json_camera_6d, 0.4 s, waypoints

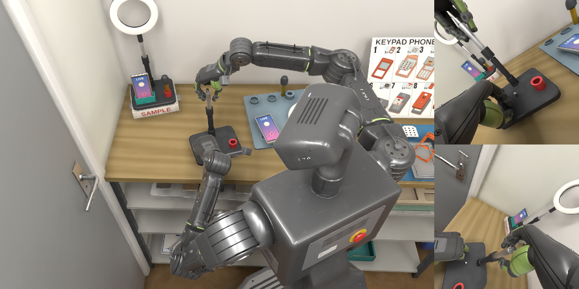R -26 -156 1318, 5 62 79, -95 -22 23, 19, tips 15 30 124, 24 64 125, 6 65 125, -10 40 60, -22 40 54. L -26 33 1404, -5 38 93, 32 88 -34, 2, tips 15 -39 123, 24 -56 125, 6 -56 125, -10 -40 66, -22 -39 60. Base. Camera 1148, -5 -62 -78
{"right": {"position": [-0.026, -0.156, 1.318], "rotation": [-0.313, 0.757, -0.574, -0.948, -0.217, 0.231], "gripper": 0.019, "thumb": [0.015, 0.030, 0.124], "index": [0.024, 0.064, 0.125], "middle": [0.006, 0.065, 0.125], "ring": [-0.010, 0.040, 0.060], "little": [-0.022, 0.040, 0.054]}, "left": {"position": [-0.026, 0.033, 1.404], "rotation": [0.945, -0.284, 0.165, 0.325, 0.882, -0.341], "gripper": 0.002, "thumb": [0.015, -0.039, 0.123], "index": [0.024, -0.056, 0.125], "middle": [0.006, -0.056, 0.125], "ring": [-0.010, -0.040, 0.066], "little": [-0.022, -0.039, 0.060]}, "base": [0.000, 0.000, 0.000]}

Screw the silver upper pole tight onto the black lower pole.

{"right": {"position": [-0.026, -0.156, 1.321], "rotation": [0.400, 0.707, -0.584, -0.915, 0.342, -0.212], "gripper": 0.013, "thumb": [0.015, 0.033, 0.124], "index": [0.024, 0.061, 0.125], "middle": [0.006, 0.062, 0.125], "ring": [-0.010, 0.041, 0.066], "little": [-0.021, 0.039, 0.059]}, "left": {"position": [-0.026, 0.044, 1.415], "rotation": [0.944, -0.281, 0.171, 0.325, 0.874, -0.360], "gripper": 0.024, "thumb": [0.014, -0.017, 0.127], "index": [0.024, -0.056, 0.125], "middle": [0.006, -0.056, 0.125], "ring": [-0.010, -0.040, 0.066], "little": [-0.021, -0.039, 0.060]}, "base": [0.000, 0.000, 0.000]}
